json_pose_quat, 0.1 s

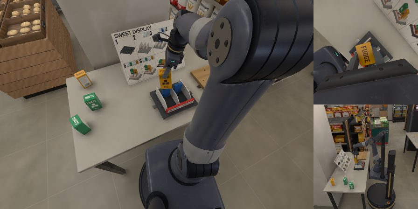R 448 32 1058, -1 27 -96, 98 -21 -7, 41. Base. Head -9 58. Camera 8 142 1505, 52 -8 -85, -16 -99 0
{"arm": {"position": [0.448, 0.032, 1.058], "rotation": [0.109, -0.773, -0.620, -0.079], "gripper": 0.041}, "base": [0.000, 0.000, 0.000], "head": [-0.160, 1.021]}

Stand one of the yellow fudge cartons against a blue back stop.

{"arm": {"position": [0.433, -0.023, 1.059], "rotation": [0.138, -0.676, -0.717, -0.098], "gripper": 0.039}, "head": [-0.162, 1.019]}
